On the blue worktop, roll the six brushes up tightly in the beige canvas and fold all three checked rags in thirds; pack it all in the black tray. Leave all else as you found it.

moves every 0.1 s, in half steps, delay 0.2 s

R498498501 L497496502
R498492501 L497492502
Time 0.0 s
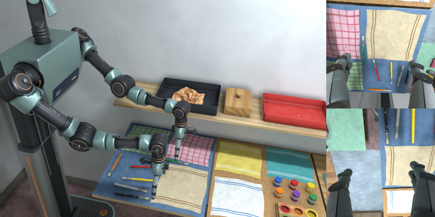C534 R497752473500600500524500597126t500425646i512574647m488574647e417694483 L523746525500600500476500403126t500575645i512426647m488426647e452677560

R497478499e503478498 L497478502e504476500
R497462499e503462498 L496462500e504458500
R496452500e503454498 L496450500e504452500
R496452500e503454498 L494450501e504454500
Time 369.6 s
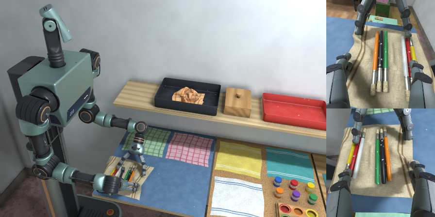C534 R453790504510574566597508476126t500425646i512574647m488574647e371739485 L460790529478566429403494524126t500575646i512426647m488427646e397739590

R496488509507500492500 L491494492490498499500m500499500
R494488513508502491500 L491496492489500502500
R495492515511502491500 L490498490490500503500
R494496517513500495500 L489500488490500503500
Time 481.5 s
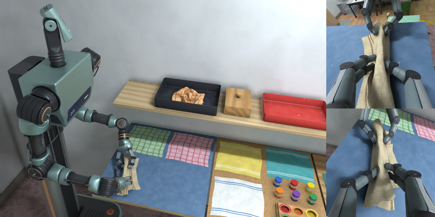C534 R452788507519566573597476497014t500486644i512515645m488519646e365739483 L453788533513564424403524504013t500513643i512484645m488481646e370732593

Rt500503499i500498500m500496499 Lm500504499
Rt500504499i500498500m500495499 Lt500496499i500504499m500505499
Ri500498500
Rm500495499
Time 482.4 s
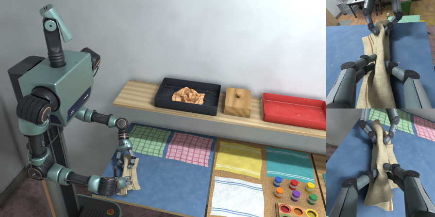C534 R452788507519566573597476497010t500488644i512513645m488518646e365739483 L453788533513564424403524504012t500512644i512485646m488481646e370732593

R505488501499502503500t500504499i500498500m500494499 L503486501t500489495i500509497m500510497
R505486501499502503500i500498500 L504484500499500503500t500494497i500506498m500505498
R503484501t500504499 L504484500499502503500t500496499i500505499m500502499
R503484501501500502500t500505498i500498499m500494498 L504484500499502503500
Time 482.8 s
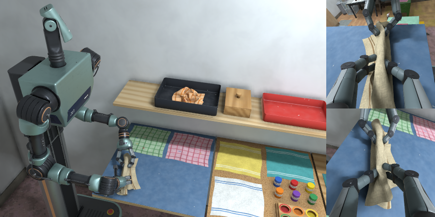C534 R453786507518567572597478496008t500489644i512511645m488516647e366739484 L454786533512564424403522503010t500512644i512484646m488485645e371732593

R504484500501502502500 L505484501501502502500
R505482501501502502500 L507484500t500495498m500503499
Ri500498500
L500496500i500506498
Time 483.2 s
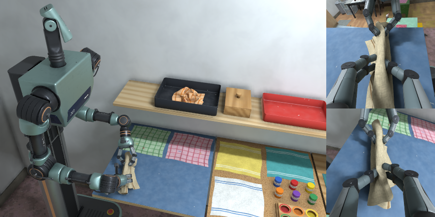C534 R454783507518566573598479495007t500489644i512511645m488516647e367739484 L455783533510564424402521505010t500512645i512485646m488485645e372733593

hold
hold
hold
hold
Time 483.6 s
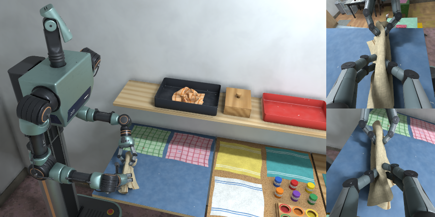C534 R454782507518566573598479495007t500489644i512511645m488516647e367739484 L456782533510564424402521505010t500512645i512485646m488485645e373733593

hold
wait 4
R501498502
R501496502 L500494500
R501488502 L500488500500502500500
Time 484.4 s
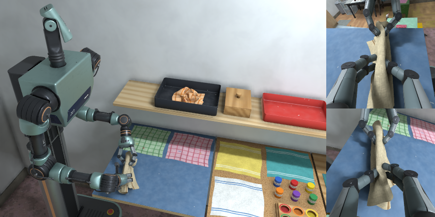C534 R454782507518566573598479495007t500489644i512511645m488516647e367739484 L456782533510564424402521505010t500512645i512485646m488485645e373733593

R501482502499502498500 L503482501
R503482501 L504482500500502500500
R504482500500502500500 L507484500499502498500
R507484500500502500500 L509484499499502498500
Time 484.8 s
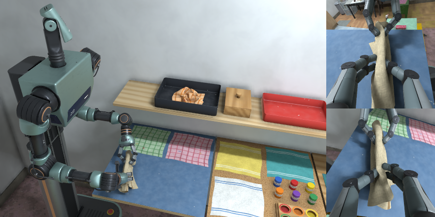C534 R455779507519567572598478495007t500489644i512511645m488516647e367739484 L456779533509564424402521506010t500512645i512485646m488485645e373733593

R507488500499504498500 L511486498499504498500
R509490499 L512490500
R510494501501504497500 L513496499501504497500
R514496501501504497500 L518498499501504497500
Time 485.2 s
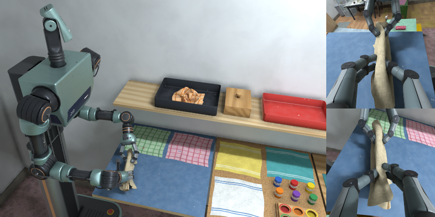C534 R457777507521567571597478493007t500489644i512511645m488516647e368739485 L459777533509564423403522507010t500512645i512485646m488485645e376734594

R518498499501504497500 L522498499501504497500
R522498499501506497500 L526498497499506498500
R524498498498506497500 L530498496499506498500
R529498497498506497500 L535498496501506497500
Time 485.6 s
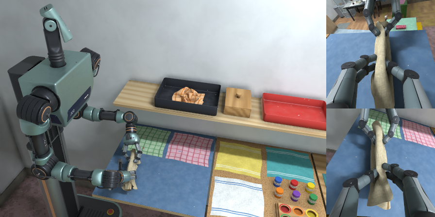C534 R461777507524566571597476489007t500489644i512510645m488516647e370739485 L464777532507564423403524511010t500512645i512485646m488485645e382736594

R530500496500506496500 L536498495500506496500
R530498496500506496500 L536500495500506496500
R530498496499506498500 L536498495500506496500
R530498496499506498500 L535498496499506498500
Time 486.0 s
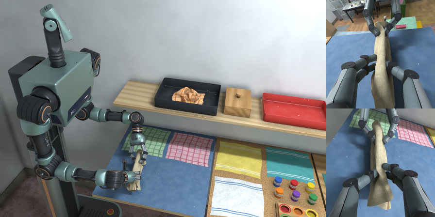C534 R468777506529566570595474485007t500489644i512510645m488516647e374740485 L472777531505563423405526515010t500512645i512485646m488485645e391739595

R528500496500506496500 L532500495499506498500
R528502496500506496500 L532502495501504497500
R528504496 L529504495501504497500
R528508496499504498500 L529508495500504496500
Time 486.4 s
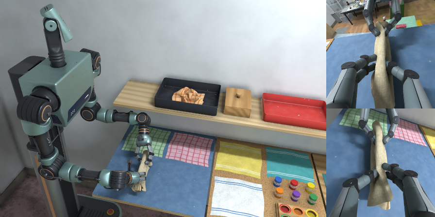C534 R475777505533565568594472481007t500489644i512510645m488516647e378740484 L480777530503563422406528519010t500512645i512485646m488485645e401740594

R528512496499504498500 L532512495
R526516497498504497500 L532516495499502498500
R526516497 L528516496499504498500
R525516495501504497500 L528516496
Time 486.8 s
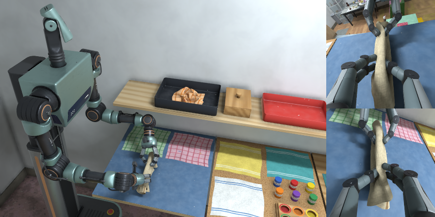C534 R481780504536565567593470479007t500489644i512510645m488516647e383739484 L487780529502562422407530521010t500512645i512485646m488485645e408740594

R523516496 L525516495501502497500
R520516495499502498500 L522516494
R519512496 L519512496
R517510497 L516510495
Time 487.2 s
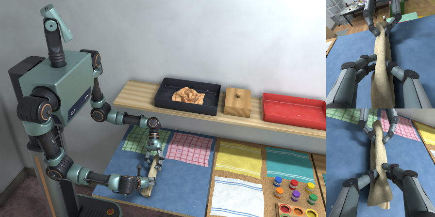C534 R487784503538565566592469477007t500489644i512510645m488516647e387739483 L493784528502562422408531523010t500512645i512485646m488485645e415739593

R514508496 L512510497
R512506497 L512508497
R510508497 L510508497
R510508497 L510506497
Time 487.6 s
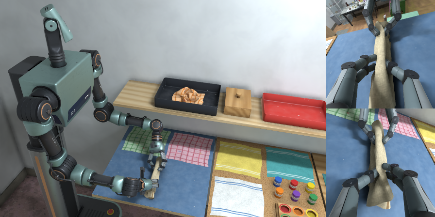C534 R490786502538565566592469477007t500489644i512510645m488516647e391739481 L496787527502562422408531523010t500512645i512484646m488485645e419739592

R508506498 L508504498i500505499m500502500
Rt500503500i500499500m500496499 Lt500496499i500504499
Lm500502500
Rt500503499
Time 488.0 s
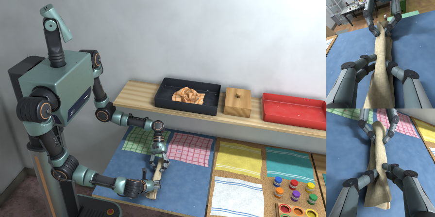C534 R492787502538565566592469477007t500489644i512511646m488516647e393738481 L498787527502562422408531523011t500512644i512484647m488484646e421738591

Rm500494498 Li500505499
Rt500503499
Lt500495498i500506498m500504498
Li500507498m500505498
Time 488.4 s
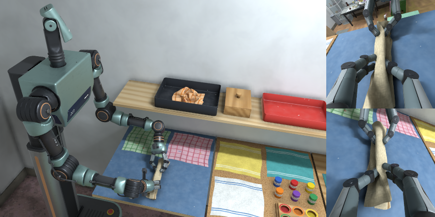C534 R492788501538565566592469477007t500490644i512511646m488516647e393738481 L498787527502562422408531523011t500512645i512483647m488483647e421738591

Lt500494497i500508497m500506498
Lt500493497
Lt500492497i500509497m500507498
Lt500491497i500510497m500508498
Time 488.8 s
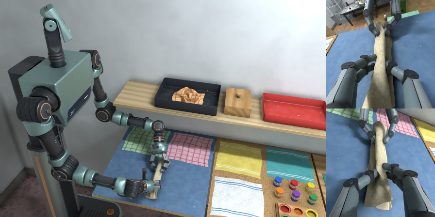C534 R492788501538565566592469477007t500490645i512511646m488516647e393738481 L498787527502562422408531523011t500512644i512484647m488483646e421738591

Lt500490496m500508497
R496500500499500498500 L496500500499500498500i500511496m500509497
R490498503498500497500 L489498502500500496500t500489495
R489496504498500497500 L488496503500500496500
R488496503500500496500 L488498503500500496500t500493497i500508497m500505498
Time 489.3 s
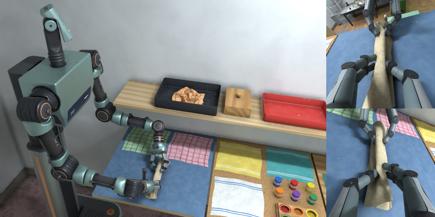C534 R492787501539565566592468477007t500489645i512511646m488516647e392738481 L498787527502562421408532522010t500511645i512484647m488484646e420738592

R492496502t500503499m500495499 L491498501t500495498i500507498m500504499
R494498501t500498500i500502500m500498499 L493498500t500500499i500504499m500501500
Rt500494501i500505501m500500499 L496498500t500505501i500500499m500499501
Rt500493501i500506501m500501500 Lt500506501i500499500m500498501
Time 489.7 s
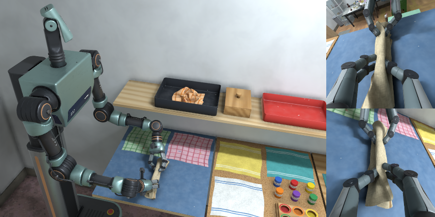C534 R490787502540564565591466478007t500489645i512511646m488516647e390739482 L496787527504562421409534522010t500511644i512484647m488485646e417739592

Rt500494501 Lt500506501i500498500
R498498501t500498500i500501500m500500501 Lt500503501i500499501
Rt500495500i500505500m500505500 Lt500505500i500495500m500495500
Ri500505500
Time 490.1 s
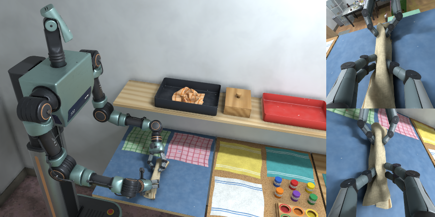C534 R490787502540564565591466477017t500482646i512516647m488517647e389739482 L496787527504562421409534522017t500518645i512484646m488483647e417739592

L498498501
hold
hold
Lt500501500i500499500
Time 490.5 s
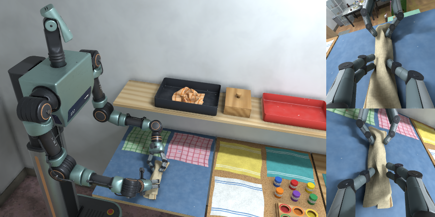C534 R490787502540564565591466477026t500478646i512521647m488521647e389739482 L496787527504562421409534522026t500522645i512479646m488479647e417739592

Rt500497500i500503500m500503500 Lt500503500i500497500m500497500
R496496500 L497496502
hold
Rt500500499i500501500m500500499 Lm500499500
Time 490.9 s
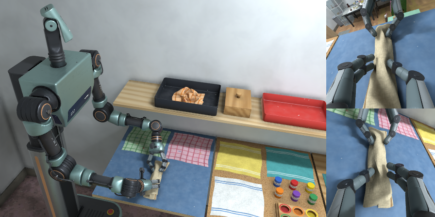C534 R490787502540564565591466477029t500476646i512522647m488523647e389739482 L496787527504562421409534522029t500524645i512478646m488477647e417739592

Rt500497500i500503500m500503500 Lt500503500i500497500m500497500
Rt500499500i500501500m500501500 L497498499t500501500i500499500m500499500
R498496501t500495500i500505500m500505500 L497496499t500505500i500495500m500495500
Rt500499500i500501500m500501500 Lt500501500i500499500m500499500
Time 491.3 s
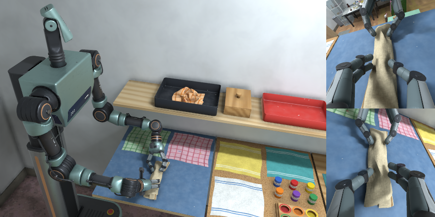C534 R489787502540564565591466477034t500474646i512525647m488525647e389739482 L495787527504562421409534522034t500526645i512475647m488475647e417739592

R497494502t500494500i500506500m500507500 L496494500t500506500i500494500m500494500
R496490500t500498500i500501500m500501500 L496490500t500501500i500499500m500499499
R494488501t500492500i500508500m500508500 L497488502t500507500i500493500m500493500
R494486501t500498500i500502500m500501500 L497486502t500502500i500498500m500499500
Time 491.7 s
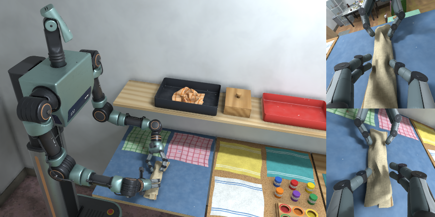C534 R489786502540564566591466477042t500470646i512529647m488529647e389739482 L495786527504562421409534522043t500530646i512471647m488471647e416739592

R494484501t500492500i500508500m500508500 L494484501t500508500i500492500m500492500
R492484502t500498500i500501500m500501500 L489484502t500502500i500498500m500498500
R490484503t500492500i500508500m500508500 L488484503t500508500i500492500m500492500
R486482504t500499500i500501500m500501500 L488484503t500502500i500499500m500499500
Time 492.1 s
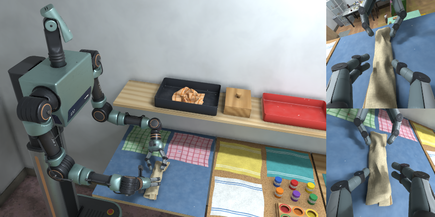C534 R488783502540564565591466477054t500464646i512534647m488534647e387739483 L494783528504562421409534522053t500536646i512465647m488466647e415739593

R484480505t500493500i500508500m500509500 L486482504t500508500i500492500m500492500
R482482506t500499500i500501500m500501500 L481480504t500501500i500499500m500499500
R481482504t500492500i500509500m500508500 L480480505t500508500i500492500m500491500
R480478505m500506500 L480478505
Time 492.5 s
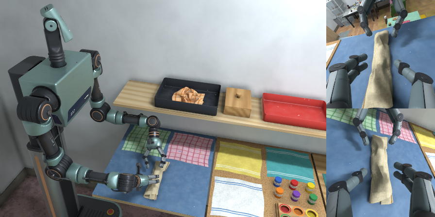C534 R485779503540564565591466477064t500459646i512540647m488540647e384739484 L491779528504562421409534522064t500542646i512460647m488460647e411740593

R484484505 L484484505t500505500i500494500
R492492502 L492492502
hold
hold
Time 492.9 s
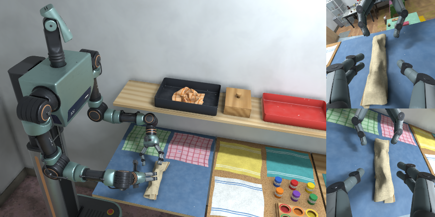C534 R482776504540564565591466477075t500453646i512546647m488545647e382740485 L488776529504562421409534522075t500547646i512455647m488454647e409740594

R497498499t500501500m500499500 L498500501t500501500i500499500
R487498501500498496500t500502500i500499500m500498500 L490500510501502502500t500503500i500497500m500497500
R476500502500498493500t500507500i500496500m500495500 L483500522503504505500t500505500i500495500m500496500
R468500505501498490500t500501500i500499500m500499500 L478500529504506507500t500505500i500495500m500495500
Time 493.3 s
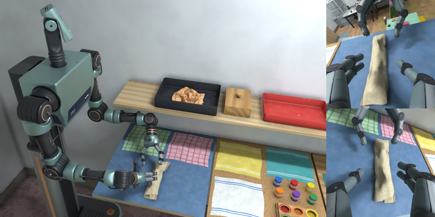C534 R481776504540564566591465478075t500454646i512546647m488545647e380740485 L488776530503562422409533523077t500548646i512454647m488453647e409740595

R462500506500498488500t500506500i500495500m500495500 L476502535505508509500
R458502503499498487500t500501500i500497500m500499500 L473504541505508509500t500505500i500495500m500495500
R454502504501496486500t500504500m500497500 L471504545506508510500t500503500i500497500m500497500
R450502506500496484500t500500499i500498500m500499500 L467504547507508512500t500505500i500494500m500494500
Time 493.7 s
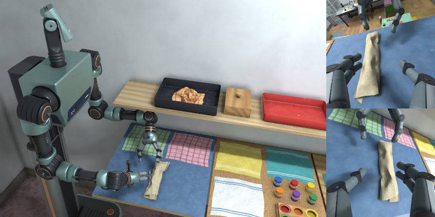C534 R474777505545560566588457479066t500459646i512542647m488541647e371739486 L483777537495565424408527529087t500553646i512448647m488448647e408740602

R447502505501496481500t500504500i500497500m500497500 L465504548507510512500t500503500i500497500m500497500
R446502506502496483500t500501500m500498500 L466504550505510513500t500506500i500494500m500494500
R443504505502496483500t500504500i500497500m500497500 L465504551505510513500t500503500i500497500m500497500
R446502506501496481500t500501500i500497500 L466504550507510512500t500506500i500494500m500494500
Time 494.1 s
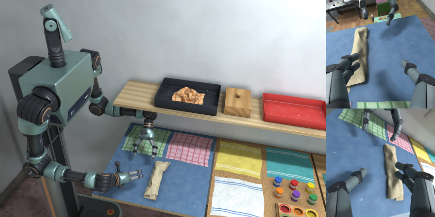C534 R463777506550554568583447482061t500461645i512540647m488539647e357737485 L475778548484567428408517536097t500558646i512443647m488444647e408738611

R445502504501496481500t500504500m500497500 L465504551507510512500t500503500i500497500m500497500
R446502506502498483500t500501500i500497500 L465504548507510512500t500507500i500494500m500493500
R446504506502498483500t500504499i500497499m500497499 L466504550507510512500t500503499i500497499m500497499
R445504504499496482500t500501500i500497500m500497500 L466506550507510512500t500506499i500494499m500494499
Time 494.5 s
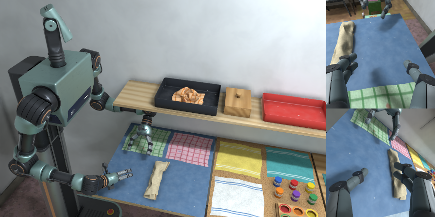C534 R451778507555546570575436483056t500464645i512537647m488537647e344733484 L468780559473569433410507543108t500563646i512438647m488438647e407736620

R445502504499496482500t500505499i500496499m500496499 L466506552507510512500t500504500
R446502506502496483500t500500501i500499500m500499500 L469508550507510512500i500496500
R449504504502496483500 L474510550509510511500
R451504503500496484500 L476512551510508506500
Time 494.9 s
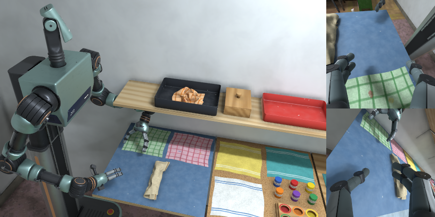C534 R440778509559539571566427485049t500467645i512533646m488533646e333727482 L461781570462569439413496550119t500569645i512433646m488433646e407733628

R456502504501496486500t500499500 L479514547511504498500
R459502505502496487500 L485516541510502494500
R463502503500498488500 L489518537512502493500
R469502502500498488500 L495518531510502494500
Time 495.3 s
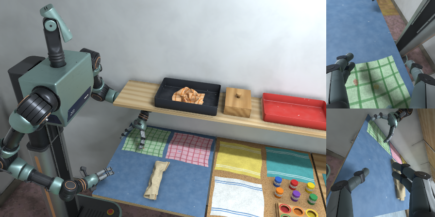C534 R430779510561532573558420487051t500465646i512534646m488534646e327722480 L456785581459573446415492553120t500569646i512432646m488432646e405730635

R476502502499498491500 L495518524507500496500
R478502501500498493500 L498518513505500497500
R482500501 L498518504
R491500501501500497500 L499510498502500499500
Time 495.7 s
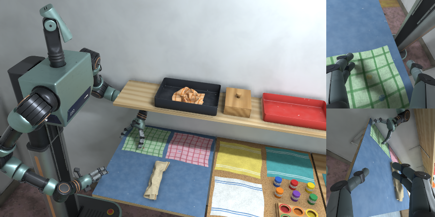C534 R424779510562527574552416487052t500465646i512534646m488534646e323719480 L455789586461578451415491553120t500569646i512432646m488432646e403728638

hold
hold
R500498500
hold
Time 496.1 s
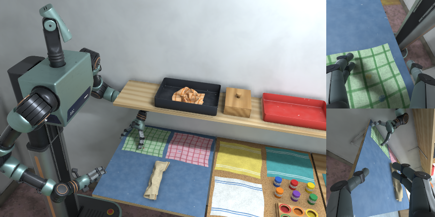C534 R423779510562526574551415487052t500465646i512534646m488534646e323719480 L455790586462579451415492553120t500569646i512432646m488432646e403728637

L491502501
L477502500m500499501
L466502497499500503500
L460500495498500504500m500503502
L462500494m500506502
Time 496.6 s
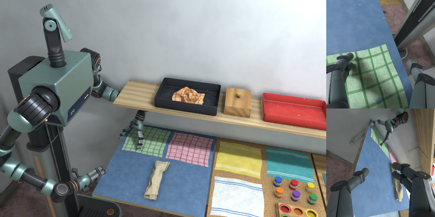C534 R423779510562527574551415487052t500465646i512534646m488534646e323719480 L451790586462578450415493553123t500569646i512432646m488427645e400727639

L469500490498500504500m500506502
L471502487m500507502
L477502484499500505500
L481502483499500505500m500507501
